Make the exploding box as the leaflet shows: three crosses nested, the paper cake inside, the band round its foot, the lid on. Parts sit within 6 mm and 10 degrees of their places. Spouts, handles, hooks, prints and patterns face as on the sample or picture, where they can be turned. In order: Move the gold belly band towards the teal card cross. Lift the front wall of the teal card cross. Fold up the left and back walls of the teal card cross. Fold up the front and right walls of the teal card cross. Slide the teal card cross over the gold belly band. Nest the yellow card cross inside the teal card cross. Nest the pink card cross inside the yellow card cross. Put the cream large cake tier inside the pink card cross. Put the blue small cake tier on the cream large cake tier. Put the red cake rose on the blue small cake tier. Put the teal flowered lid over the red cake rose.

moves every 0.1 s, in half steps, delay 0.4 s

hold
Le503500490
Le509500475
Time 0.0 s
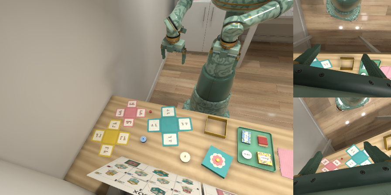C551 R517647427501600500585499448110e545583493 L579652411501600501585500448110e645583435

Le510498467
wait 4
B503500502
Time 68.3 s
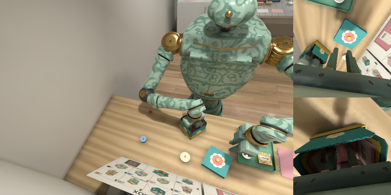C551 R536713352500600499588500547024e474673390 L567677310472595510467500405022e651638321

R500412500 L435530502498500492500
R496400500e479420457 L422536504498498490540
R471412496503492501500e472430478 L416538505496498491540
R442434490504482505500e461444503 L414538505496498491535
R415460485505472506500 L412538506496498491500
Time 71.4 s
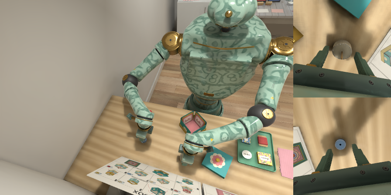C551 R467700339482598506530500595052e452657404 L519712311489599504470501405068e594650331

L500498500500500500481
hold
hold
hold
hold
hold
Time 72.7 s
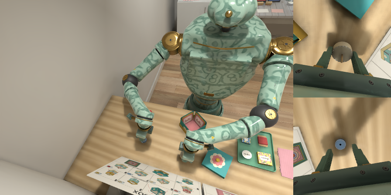C551 R466700339482598506530500595052e452657404 L521704314489599503470500405050e597647328

L536452589
L537478596
L537498597
L533512584
L524516564
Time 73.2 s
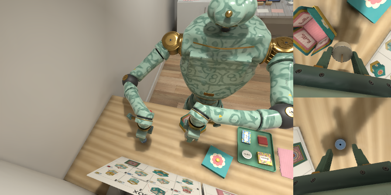C551 R466700339482598506530500595052e452657404 L528685334489599503470499405050e606636322

L513512536
hold
hold
hold
L501528502
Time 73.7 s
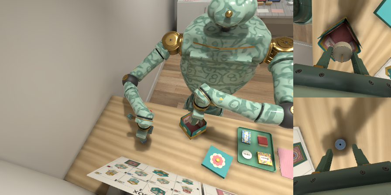C551 R467700339482598506530500595052e452657404 L536687352489599503470500405050e607635321

L501558502
L500576500
L500580500
L501572502e510560515
L501556502
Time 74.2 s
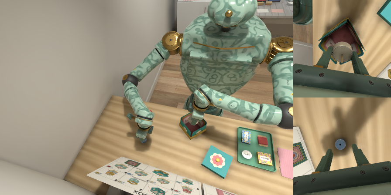C551 R466700339482598506530500595052e452657404 L536694353489599504470500405050e608640322

L500536500
L500520500
L500508500
hold
hold
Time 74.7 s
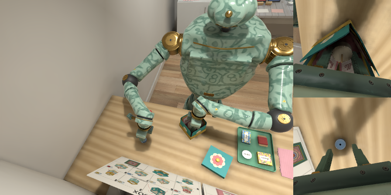C551 R467700339482598506530500595052e452657404 L536711353490599504470501405050e609653325

hold
L501498502
hold
L500498500498500501508
hold
L500494500
L501472502
L501446502
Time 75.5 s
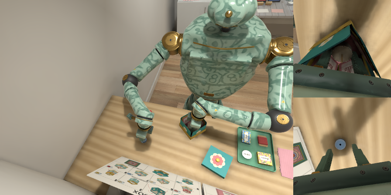C551 R467700339482598506530500595052e452657404 L536712353489599504470500405052e609654326

L500422500
L503412496
L513422476501498497500
L525444450500498496500
L535468430500500496500
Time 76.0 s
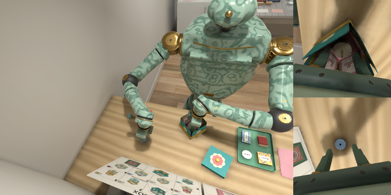C551 R467700339482598506530500595052e452657404 L536704353489599503470499405058e608646323

L540486417499500494478e549494488
L542498411497500495500e548504493
L543510413497500495500e544508495
L541520414497498495500e539512497
L539528415497498493500e531518501
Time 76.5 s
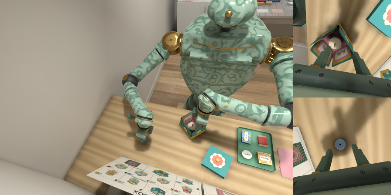C551 R467700339482598506530500595052e452657404 L542688341491600503471500404058e617636319

L538532418497500493500
L539536424497500495500
L531528439498500496500
L521520457
L510508480497500499500
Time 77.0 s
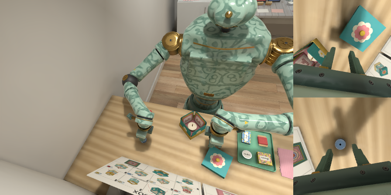C551 R466700339482598506530500595052e452657404 L553693317497600501471500404036e627640318

L504502494
hold
hold
R494526496498498501500
R488554493498496501500
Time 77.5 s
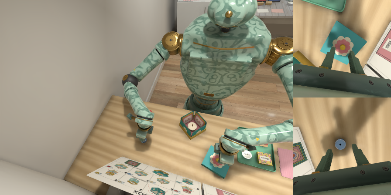C551 R467700339482598506530500595052e452657404 L559699305500600500471500404036e630642319

R489562496
R495554498
R498532501e514526507
R500510500e507514506
hold
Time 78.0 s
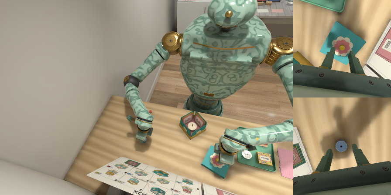C551 R465708338482598505529500596052e455663405 L559699304500600500471500404036e630642319

hold
R501498502500500500478
hold
hold
hold
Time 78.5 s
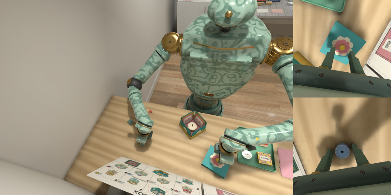C551 R464713338481598505529501596052e457666405 L559699304500600500471500404036e630642319

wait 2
R510478502
R522458505
R550448512
R576450515
R590452517
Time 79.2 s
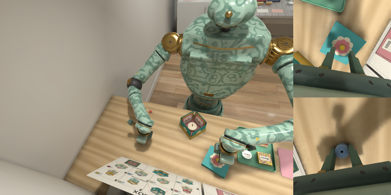C551 R465712338481598505529501596033e456665405 L559699304500600500471500404036e630642319

R595454519501500497500
R599454522
R599456522e507442450
R598458520
R598458520
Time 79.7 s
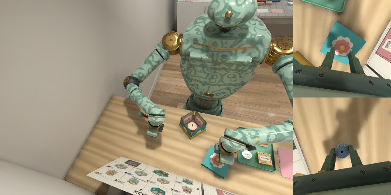C551 R484698342481598504528502596033e454656399 L559699304500600500471500404036e630642319

R601464521
R603470522
R605484521e557480438
R602498520e564496443
R586510517
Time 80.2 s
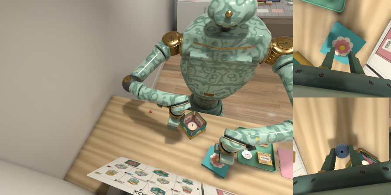C551 R510688347481598504528501596033e460642384 L559699304500600500471500404036e630642319

R562514515
R533512509
R511504504
hold
hold
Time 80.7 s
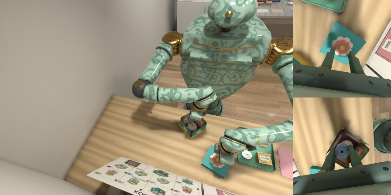C551 R534688352481598505528501596033e475639370 L559699304500600500471500404036e630642319

R503522501
R503544501
R501552502e504552514
R501544502e502548514
R501526502
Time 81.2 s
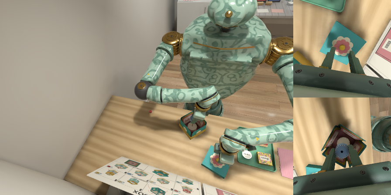C551 R536690353482598505528501596033e476641370 L559699305500600500471500404036e630642319

hold
hold
hold
R500502500
R499506498
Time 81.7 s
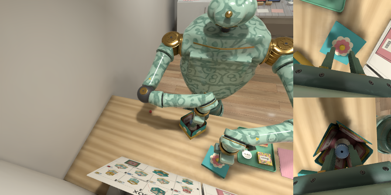C551 R536699353482598505528501596033e477650373 L559699304500600500471500404036e630642319

R500510500
R501514502
R501520502
R498526501
R498530501
R500530500
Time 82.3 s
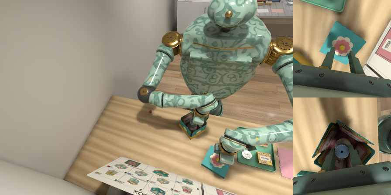C551 R536702353482598505528501596033e477652373 L559699304500600500471500404036e630642319

R500520500
hold
hold
R498502501
R498498501
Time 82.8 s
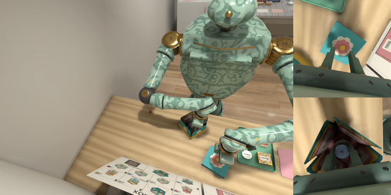C551 R536707353482598505528501596033e478657375 L559699305500600500471500404036e630642319

hold
R500498500500500500510
hold
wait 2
R501494502
R501470502e498480492
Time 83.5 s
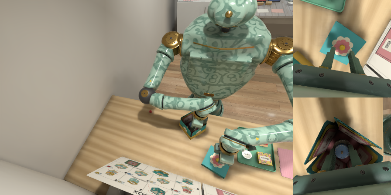C551 R536707353482598505528500596043e477657375 L559699304500600500471500404036e630642319

R500442500e494456483
R498420501e491430476
R492410506500502500500e484416481
R464430522500510500500e460432508
R433458541501518502491e436458537
R415484549503522501500
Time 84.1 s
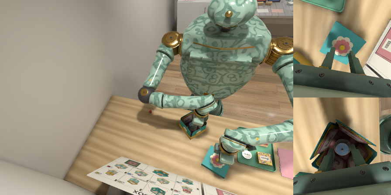C551 R536699353482598505528501596043e476648372 L559699304500600500471500404036e630642319

R410500549503522501500
R410512549501522502500
R413522550501522502500e432514590
R413530550503522501500e439522600
R413532550501522502500e448520605
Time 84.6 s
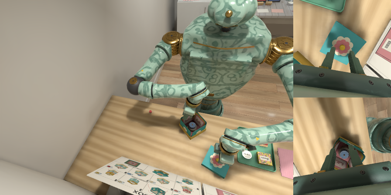C551 R521686361482598507541501591034e460637383 L559699305500600500471500404036e630642319

R415530549501522502500e457514609
R417530548501522502500
R416530547501520502500
R421528544501520502500
R438522534501516502500
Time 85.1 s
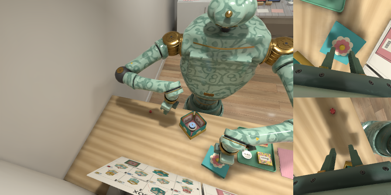C551 R497693374484598511558501581034e444641410 L559699304500600500471500404036e630642319

R458514524501510502500
R479506512
hold
R500500500
hold
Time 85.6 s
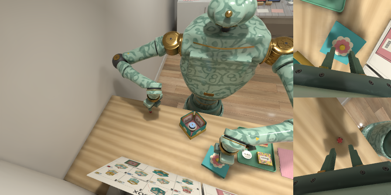C551 R477700385485598514572500570034e439639433 L559699305500600500471500404036e630642319

R500504500
R498524501500502500500
R496548502
R496554502
R498548501
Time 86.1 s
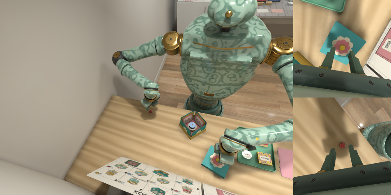C551 R476701385485598515572501569034e439639434 L559699304500600500471500404036e630642319

R500534500
R501520502
R501508502
hold
hold
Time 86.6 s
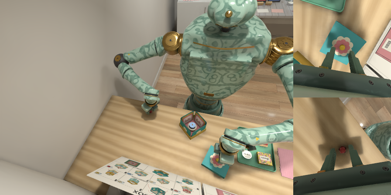C551 R475714385485598515573500568034e440644434 L559699305500600500471500404036e630642319

R501502502
R501498502
hold
R500496500
hold
R500498500500500500477
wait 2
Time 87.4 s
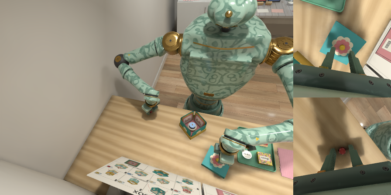C551 R475714385485598515573500568034e440644434 L559699305500600500471500404036e630642319

hold
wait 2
R507478497500498500500
R520458491500496500500
R543452479500490500500
R564452467500484500500
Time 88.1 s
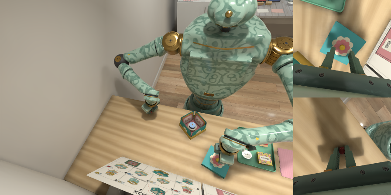C551 R475714385486598515573500568015e440644434 L559699304500600500471500404036e630642319

R576452459500482500500
R580452458502482499500
R581454457502480499500
R581454457500480500500
R581456457500480500500
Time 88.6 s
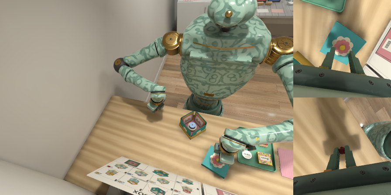C551 R488701379484598513565501576015e442644419 L559699304500600500471500404036e630642319

R583458456499480498500
R585466455499480498500e563482408
R587476454499480498500e572490415
R589490453500478500500e577498424
R587500454499478498500e580508435
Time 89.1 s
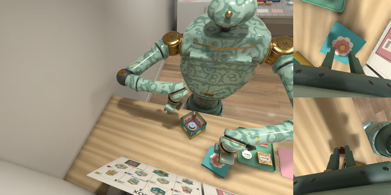C551 R510689367481598510549501587015e453638390 L559699304500600500471500404036e630642319

R571512464499482498500e567518455
R552516473499488498500e549522472
R528512484
R509504496499498498500
hold
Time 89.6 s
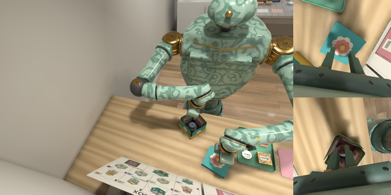C551 R532687355479598507532500595015e474637371 L559699304500600500471500404036e630642319

hold
hold
R496522502
R492546502
R494552501
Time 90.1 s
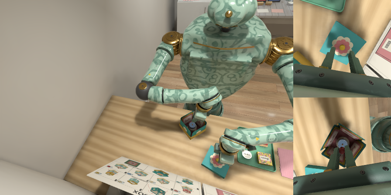C551 R536689353480598506529500596015e477640369 L559699305500600500471500404036e630642319

R498544501498500501500e502546514
R501526502
R501508502
hold
hold
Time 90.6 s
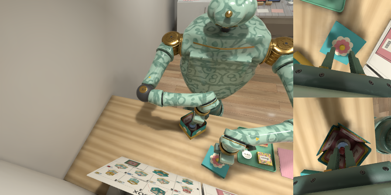C551 R535699353480598506529500596015e477649372 L559699304500600500471500404036e630642319

R500502500
R502506499
R502512499
R500516500
R499518503
R498516501
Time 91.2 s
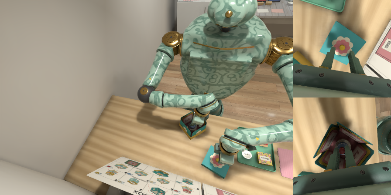C551 R535700353480598506529501596015e477651372 L559699304500600500471500404036e630642319

R498512501
hold
hold
hold
R498502501
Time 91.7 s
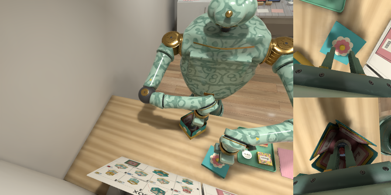C551 R535703353480598506529501596016e478653374 L559698305500600500471500404036e630642319

R500500500
R501500502
R501500502500500500512
hold
hold
hold
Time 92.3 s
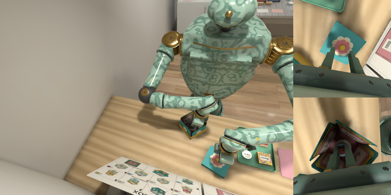C551 R535704353480598506529501596015e478653373 L559699305500600500471500404036e630642319

R498496501
R498470501
R498440501
R487422502497500495500e474444497
R470420503496502486500e450458520
R448434503492504477500e425486551
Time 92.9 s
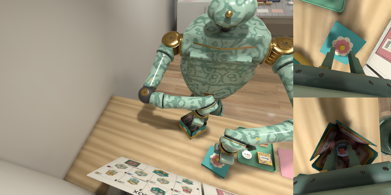C551 R535701353480598506529500596027e477651373 L559699304500600500471500404036e630642319

R431448504490504469500e411514582
R422456504489504468500
R420458505486504467500
R420458505486506467500
R420456505489506468500e450516608
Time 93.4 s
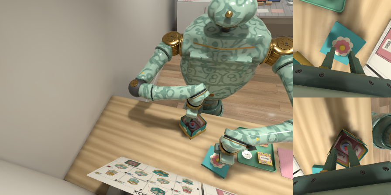C551 R525683353496600500531501595027e462643382 L559699304500600500471500404036e630642319

R422456504489504468500e460512603
R426458502488504470500e468504595
R439466502491504476500e479498572
R457474503494502483500e487498548
R479486501496502491500
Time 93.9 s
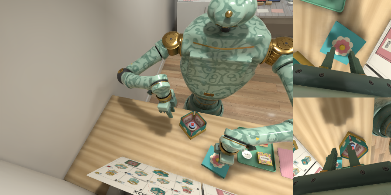C551 R503671354528595488536501593027e445648411 L559699304500600500471500404036e630642319

hold
hold
hold
hold
L496520502501500497500
